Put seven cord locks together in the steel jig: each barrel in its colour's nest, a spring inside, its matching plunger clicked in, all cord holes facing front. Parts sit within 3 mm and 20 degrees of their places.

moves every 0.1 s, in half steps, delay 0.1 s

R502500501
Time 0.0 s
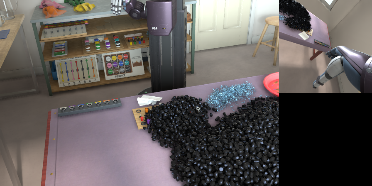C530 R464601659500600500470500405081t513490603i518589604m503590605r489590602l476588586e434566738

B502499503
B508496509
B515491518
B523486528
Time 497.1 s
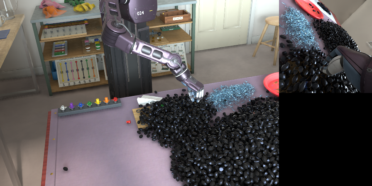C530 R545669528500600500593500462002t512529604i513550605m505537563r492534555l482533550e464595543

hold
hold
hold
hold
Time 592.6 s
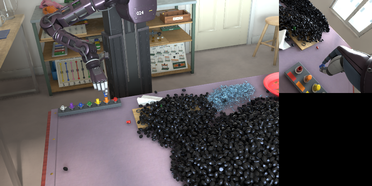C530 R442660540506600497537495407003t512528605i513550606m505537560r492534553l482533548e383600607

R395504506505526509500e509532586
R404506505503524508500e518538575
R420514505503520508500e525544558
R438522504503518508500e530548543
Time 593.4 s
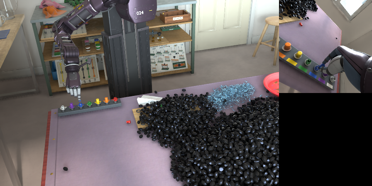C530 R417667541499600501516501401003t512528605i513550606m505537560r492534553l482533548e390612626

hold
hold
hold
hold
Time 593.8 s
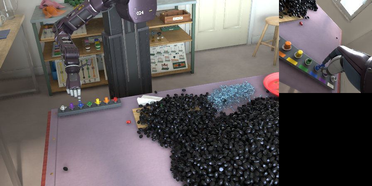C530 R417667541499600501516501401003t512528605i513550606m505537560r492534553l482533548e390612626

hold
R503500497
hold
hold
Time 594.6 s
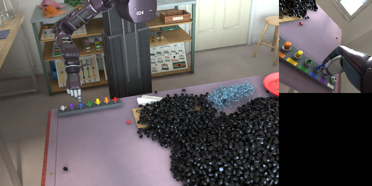C530 R417667541499600501516501401003t512528605i513550606m505537560r492534553l482533548e390613626

hold
hold
hold
hold
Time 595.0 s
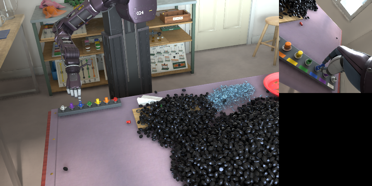C530 R417667541499600501516501401003t512528605i513550606m505537560r492534553l482533548e390613626

hold
hold
hold
hold
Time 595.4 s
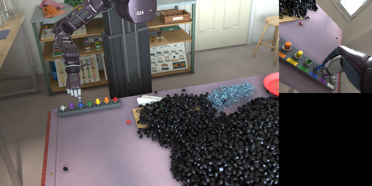C530 R417667541499600501516501401003t512528605i513550606m505537560r492534553l482533548e390613626

hold
hold
hold
hold
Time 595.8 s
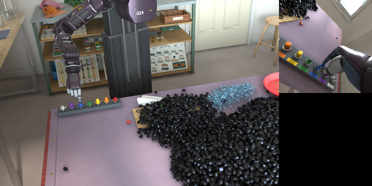C530 R417667541499600501516501401003t512528605i513550606m505537560r492534553l482533548e390613626

hold
hold
hold
hold
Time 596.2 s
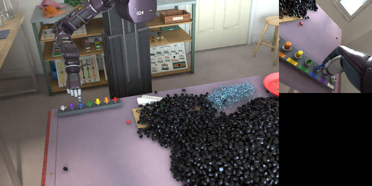C530 R417667541499600501516501401003t512528605i513550606m505537560r492534553l482533548e390613626

hold
hold
hold
R500504500498496495500
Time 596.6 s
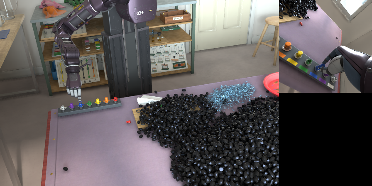C530 R417667541499600501516501401003t512528605i513550606m505537560r492534553l482533548e390613626

R500508500495494491500
R500510500494496493500
R502510501497498497500
R502508501
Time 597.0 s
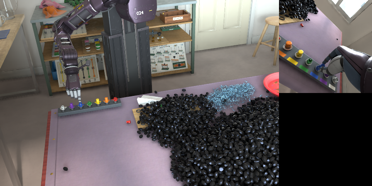C530 R417669541503600498519497402003t512528605i513550606m505537560r492534553l482533548e390612627

R503506499
R503506499
hold
R502502501
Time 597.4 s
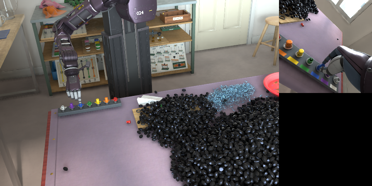C530 R417670541504600498519497402003t512528605i513550606m505537560r492534553l482533548e390612627

Rt501503499i500496499
Rt500501500i500499500
Rt500499500i500501500
Rt500497500i500503500
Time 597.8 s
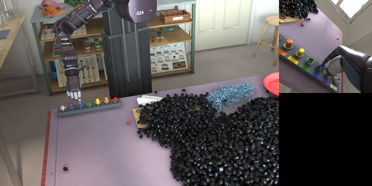C530 R417670541504600498519497402004t512527605i513550606m505537560r492534553l482533548e390612627

Rt500495500i500505500
Ri499505499m500500501r500500501l500500501
Rt501499499i500503499m500500502
Ri500501499r500500502
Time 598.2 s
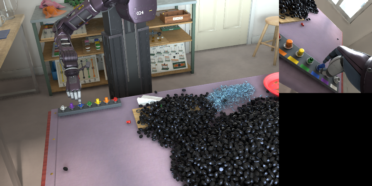C530 R417670541504600498519497402011t512523605i513555605m506537561r492534554l482533549e390612627

Rt501501500l501500501
hold
Ri499499500
hold
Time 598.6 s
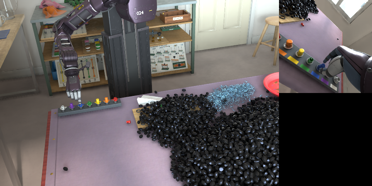C530 R417670541504600498519497402010t513524605i513555605m506537562r492534555l482533550e390612627

hold
hold
hold
hold
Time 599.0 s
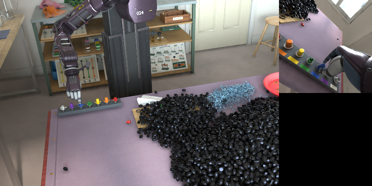C530 R417670541504600498519497402010t513524605i513554605m506537562r492534555l482533550e390612627

hold
hold
hold
hold
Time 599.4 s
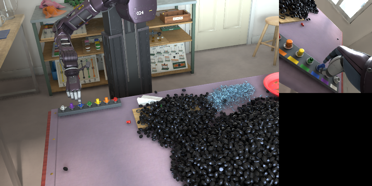C530 R417670541504600498519497402010t513524605i513554605m506537562r492534555l482533550e390612627

R503498499
R503488499
R502478501
R499478508501500503500
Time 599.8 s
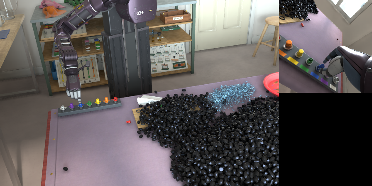C530 R417668541504600498519497402010t513524605i513554605m506537562r492534555l482533550e389611627

R498486514502500505500e505502515
R497492518504502506500e510510517
R497492516e510510517
R498494510503500503500
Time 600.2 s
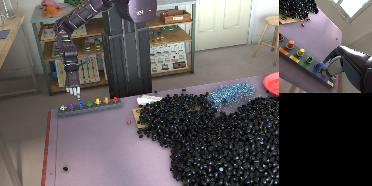C530 R416666545501600500518500402010t513524605i513554605m506537562r492534555l482533550e391612630

hold
hold
hold
R503510499
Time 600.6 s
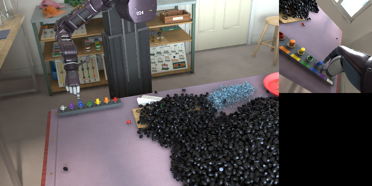C530 R416666545500600500518500402010t513524605i513554605m506537562r492534555l482533550e391612631

R504518502
R504520502498500499500
R503514499
R501510498
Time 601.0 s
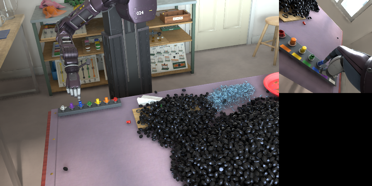C530 R416669545500600500518500402009t513524605i513554605m506537562r492534555l482533550e392614631

R502510501
R501512503i500501501
R501514503i500502501
R498516504i500503501
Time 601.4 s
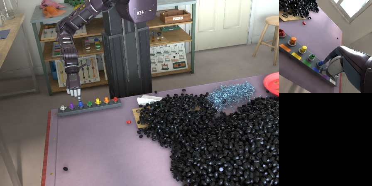C530 R416669545500600498518498402008t513524605i513552605m506537562r492534555l482533550e392614631

R498520504i499504501
Rt500501500i499505502
R500516504
R499508502i499506502
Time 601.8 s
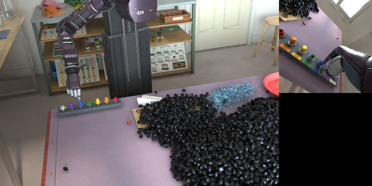C530 R416669545501600498519498402008t513524605i513552605m506537562r492534555l482533550e392614631

R500500500
R503494499i499506501
R503488499
R504488500
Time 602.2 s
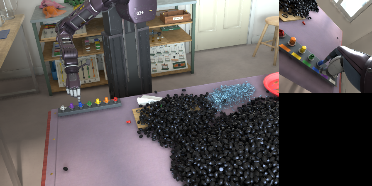C530 R416668545500600499518499402010t513524605i512558606m506537562r492534555l482533550e391613631

Ri500498500
R502498501i501497499
Ri501497499
Ri500498499
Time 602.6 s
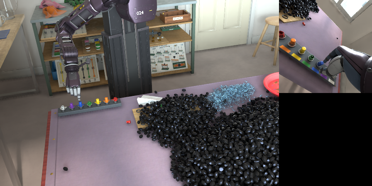C530 R416667545500600500518500402009t513524605i513555605m506537562r492534555l482533550e391613631

hold
hold
hold
hold
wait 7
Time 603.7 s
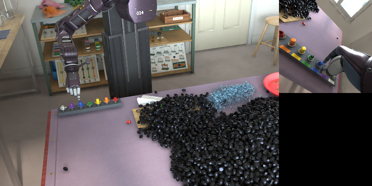C530 R416667545500600500518500402009t513524605i513555605m506537562r492534555l482533550e391613631

hold
hold
hold
hold
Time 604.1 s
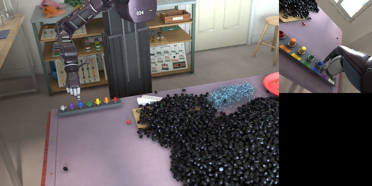C530 R416667545500600500518500402009t513524605i513555605m506537562r492534555l482533550e391613631

hold
hold
hold
hold
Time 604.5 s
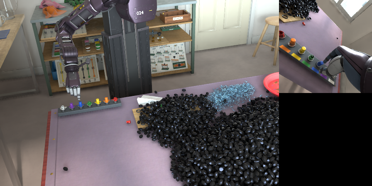C530 R416667545500600500518500402009t513524605i513555605m506537562r492534555l482533550e391613631

hold
hold
hold
hold
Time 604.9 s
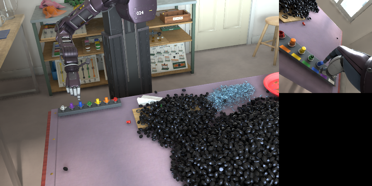C530 R416667545500600500518500402009t513524605i513555605m506537562r492534555l482533550e391613631

hold
hold
hold
R503488499e502502501
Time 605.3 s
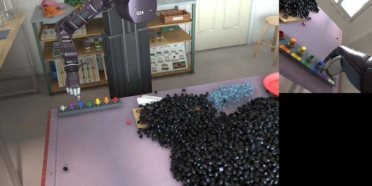C530 R416667545500600500518500402009t513524605i513555605m506537562r492534555l482533550e391613631

R505476498t500504500i501495500e502502501
R517468496500496500500t500503499i500498499r500500499e499500493
R534466493503490499500t500504500i501496500r501500500e503508484
R561474485503480499500t500503499r500500499e508522466
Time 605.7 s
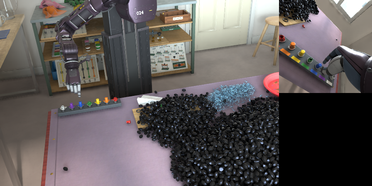C530 R419662544500600500521500402004t513528604i513551605m506537562r492534555l482533550e392614630

R584486477503474497500t500501500i500499501r500500501e507522449
R601496473503470497500t500502499i500499499r499500500
R606500471504470495500t500499500i499500500
R609500473504468495500e502502408
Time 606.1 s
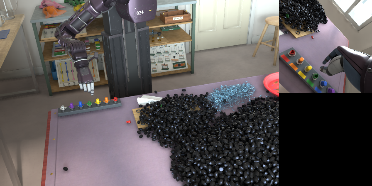C530 R437660539502600503540502408001t513530604i513550605m506537562r491534555l482533550e393618617

R612498472502466494500e507500401
R609500473502468494500
R609500473502468494500
R612500472504468495500
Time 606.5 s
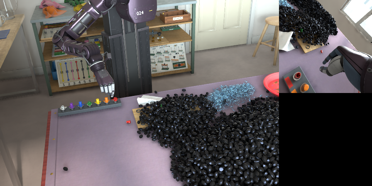C530 R459660534504600505560502420003t513529604i513550606m506537562r491534555l482533550e397619597

R612500472504466495500
R612500472502466494500
R609500473503468493500
R607500474503470493500
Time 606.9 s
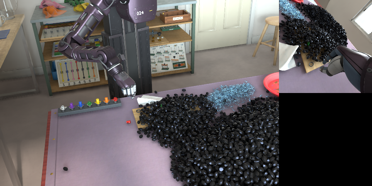C530 R481661528505599509576502436003t513528604i513550606m506537562r491534555l482533550e409623580

R600502475502470494500
R587510478502474496500
R570518484502480496500
R543528492502486496500
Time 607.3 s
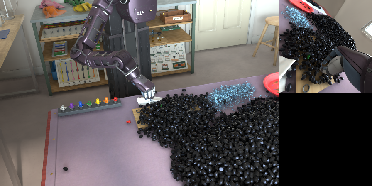C530 R499663523506599512587501451003t513528604i513550606m506537562r491534555l482533550e425627570

R519530497
R506522501
hold
hold
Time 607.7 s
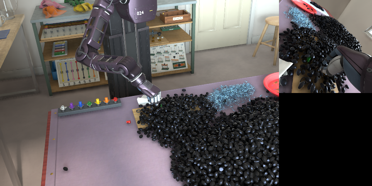C530 R501667523506599513588501453003t513528604i513550606m506537562r491534555l482533550e428628570

hold
hold
hold
R499498502
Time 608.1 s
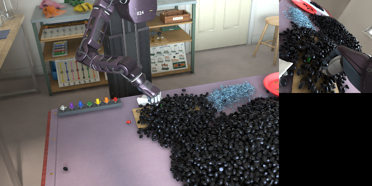C530 R501667523506599513588500453003t513528604i513550606m506537562r491534555l482533550e428628570

R499498502500498500500
hold
hold
hold
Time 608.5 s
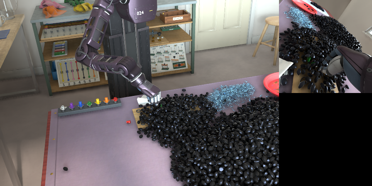C530 R501667523506599513589500454003t513528604i513550606m506537562r491534555l482533550e427628570

hold
hold
hold
hold
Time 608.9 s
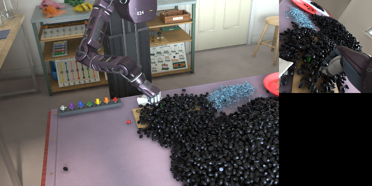C530 R501667523506599513589500454003t513528604i513550606m506537562r491534555l482533550e427628570

hold
hold
hold
hold
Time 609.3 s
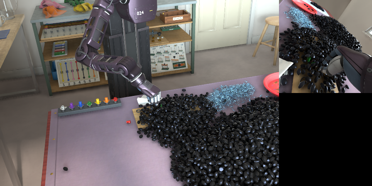C530 R501667523506599513589500454003t513528604i513550606m506537562r491534555l482533550e427628570

hold
hold
hold
hold
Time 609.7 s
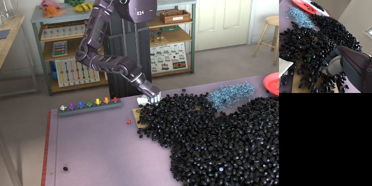C530 R501667523506599513589500454003t513528604i513550606m506537562r491534555l482533550e427628570

hold
hold
hold
hold
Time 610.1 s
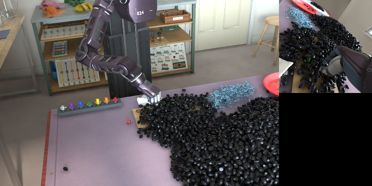C530 R501667523506599513589500454003t513528604i513550606m506537562r491534555l482533550e427628570

hold
hold
hold
hold
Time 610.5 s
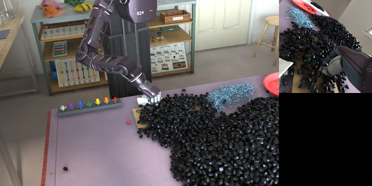C530 R501667523506599513589500454003t513528604i513550606m506537562r491534555l482533550e427628570

hold
hold
hold
hold
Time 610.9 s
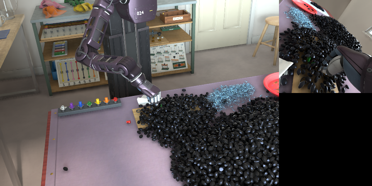C530 R501667523506599513589500454003t513528604i513550606m506537562r491534555l482533550e427628570

hold
hold
hold
hold
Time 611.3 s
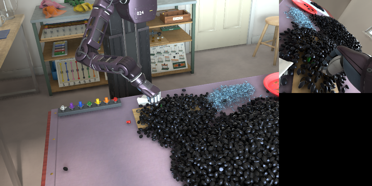C530 R501667523506599513589500454003t513528604i513550606m506537562r491534555l482533550e427628570

hold
hold
hold
hold
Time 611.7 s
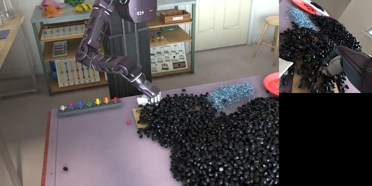C530 R501667523506599513589500454003t513528604i513550606m506537562r491534555l482533550e427628570

hold
hold
hold
hold
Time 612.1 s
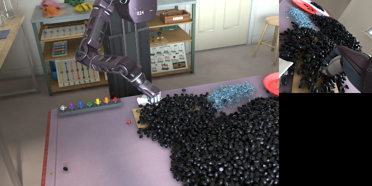C530 R501667523506599513589500454003t513528604i513550606m506537562r491534555l482533550e427628570

hold
hold
hold
hold
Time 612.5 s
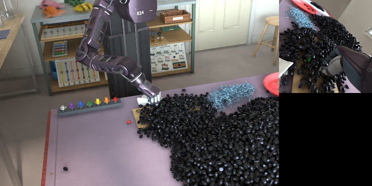C530 R501667523506599513589500454003t513528604i513550606m506537562r491534555l482533550e427628570

hold
hold
R505504498497486501500i500499500
R509508495494470499500t500501500i501497499
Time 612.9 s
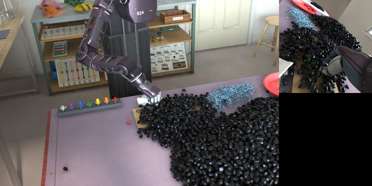C530 R501667523506599513590500457003t513528604i513550606m506537562r491534555l482533550e428628570

R512510492494462499500t500500501i500499500
R510512491494460499500t500501500i500498499
R510512491493460501500m500500499r500500499l500500499
R510512491493460501500t500501500i500501500m500500501r501500500l500500501
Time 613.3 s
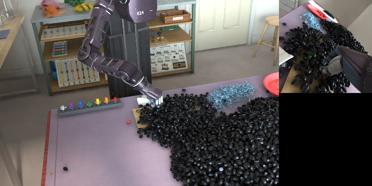C530 R503670520503600509599499483000t513529604i513548605m506537562r491534555l482533550e432626565

R510510491491460501500i500501501
R511510494494462499500m500500501r500500501l500500501
R511510494494460499500e531482474
R510510491493460501500e529474469
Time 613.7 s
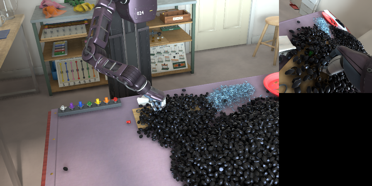C530 R505672519501600505599498511001t513529605i513549606m506537563r492534556l482533551e439624561

R508512491491462501500e527470468
R509512493494464499500e528472471
R506510496496476500500e520482483
R502510501i500501500
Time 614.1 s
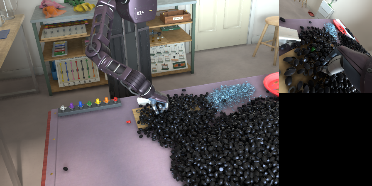C530 R506675517500600501594500534000t513530605i514548606m506537563r492534556l482533551e444618555

R499510508
R497508516
R496506520i499501500
R495504522
